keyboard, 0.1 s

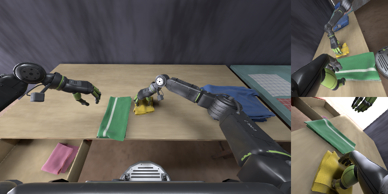R -13 533 400, -1 100 0, -100 -1 0, 61, tips 15 12 125, 20 87 126, 4 88 125, -13 88 122, -27 89 109. L -265 378 296, 1 100 1, -91 1 -41, 27, tips 15 -25 124, 21 -68 126, 4 -68 125, -13 -69 122, -28 -71 110. Base. Head 0 49. Camera 1358, 0 75 66, 100 0 0

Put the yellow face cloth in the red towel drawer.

R> f1 x42 thumb 0 8 -3 index 0 -7 -1 middle 0 -5 0 ring 0 -4 0 little 0 -4 0
